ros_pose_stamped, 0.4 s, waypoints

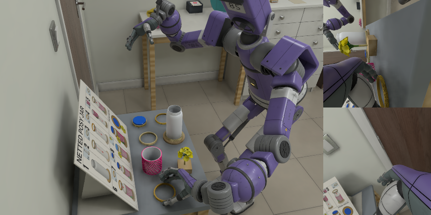R 473 -299 1062, 47 72 -51, 73 -64 -23, 96, tips 15 -12 123, 21 106 124, 4 106 125, -13 107 122. L 649 272 794, 71 -41 -58, 46 88 -6, 72, tips 15 -2 125, 21 -90 126, 4 -89 125, -12 -89 122. Camera 933 779 1588, -37 -70 -60, -88 47 0
right_pose: {position: {x: 0.4726, y: -0.2994, z: 1.0623}, orientation: {x: -0.813, y: -0.307, z: -0.399, w: 0.292}}
right_gripper: {position: 0.0960}
right_thumb: {thumb_x: 0.0149, thumb_y: -0.0120, thumb_z: 0.1231}
right_index: {index_x: 0.0211, index_y: 0.1056, index_z: 0.1242}
right_middle: {middle_x: 0.0039, middle_y: 0.1063, middle_z: 0.1253}
right_ring: {ring_x: -0.0126, ring_y: 0.1067, ring_z: 0.1216}
left_pose: {position: {x: 0.6493, y: 0.2724, z: 0.7938}, orientation: {x: 0.200, y: 0.866, z: -0.133, w: 0.439}}
left_gripper: {position: 0.0724}
left_thumb: {thumb_x: 0.0147, thumb_y: -0.0021, thumb_z: 0.1247}
left_index: {index_x: 0.0211, index_y: -0.0900, index_z: 0.1256}
left_middle: {middle_x: 0.0041, middle_y: -0.0890, middle_z: 0.1253}
left_ring: {ring_x: -0.0123, ring_y: -0.0894, ring_z: 0.1216}

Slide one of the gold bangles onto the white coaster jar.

left_pose: {position: {x: 0.6494, y: 0.2724, z: 0.7938}, orientation: {x: 0.200, y: 0.866, z: -0.133, w: 0.439}}
left_gripper: {position: 0.0551}
left_thumb: {thumb_x: 0.0157, thumb_y: -0.0074, thumb_z: 0.1246}
left_index: {index_x: 0.0212, index_y: -0.0853, index_z: 0.1255}
left_middle: {middle_x: 0.0041, middle_y: -0.0864, middle_z: 0.1253}
left_ring: {ring_x: -0.0123, ring_y: -0.0829, ring_z: 0.1216}
